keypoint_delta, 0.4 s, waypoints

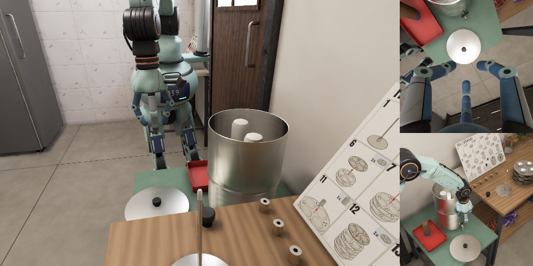R -127 281 614, 4 100 -6, -74 -1 -67, 45, tips 0 -31 147, 27 16 146, -27 15 147. Base. Camera 1179, 0 46 89, 100 0 0

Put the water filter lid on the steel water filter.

R470654520503501495545489455t500500500i500500500m499500500
